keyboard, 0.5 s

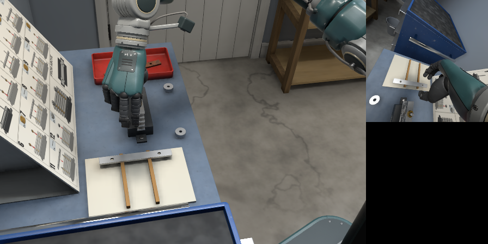R -70 646 653, -1 100 0, -14 0 -99, 40, tips 15 15 124, 24 70 126, 6 71 125, -10 41 66, -22 39 60. Camera 782, 3 72 70, 100 -5 0

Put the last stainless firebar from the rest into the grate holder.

> f61 s16 q17 x13 thumb 0 5 0 index 0 -3 -1 middle 0 -4 0 ring 0 -1 1
